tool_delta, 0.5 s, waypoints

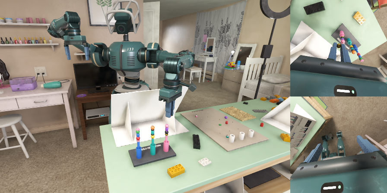R -391 101 925, 0 100 0, -98 0 22, 110. L 105 306 610, -1 100 0, -63 0 -78, 14. Base. Camera 504, 0 35 94, 100 1 0

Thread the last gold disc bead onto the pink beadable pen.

R500500500 L492518511500501503486 B500500500
